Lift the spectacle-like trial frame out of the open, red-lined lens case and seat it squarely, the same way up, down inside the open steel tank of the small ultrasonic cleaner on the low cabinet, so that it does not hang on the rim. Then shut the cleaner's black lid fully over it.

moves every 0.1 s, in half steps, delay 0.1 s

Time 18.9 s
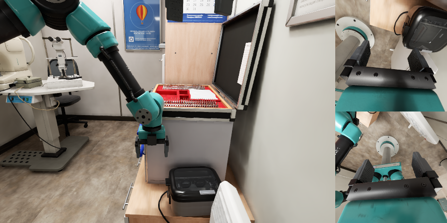C519 R512486337500600500570500429094 L487595396500600500600500508094

hold
hold
hold
hold
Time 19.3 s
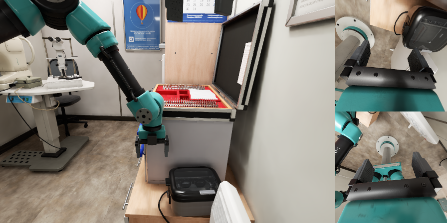C519 R512486337500600500570500429094 L487595396500600500600500508094

hold
hold
hold
hold
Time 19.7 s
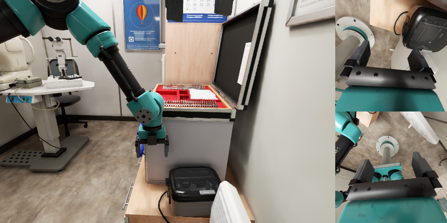C519 R512486337500600500570500429094 L487595396500600500600500508094

done
